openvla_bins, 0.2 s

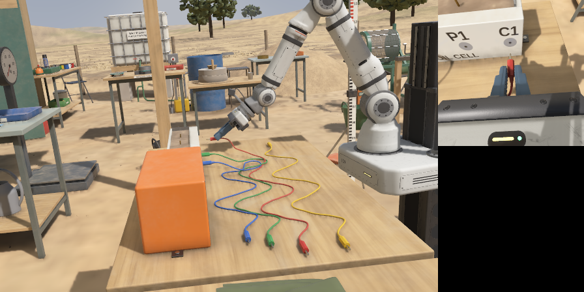R -4 -37 1483, -74 66 12, -8 -27 96, 12. Camera 431, -8 -96 -27

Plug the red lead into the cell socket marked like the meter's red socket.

116 131 128 128 128 128 0
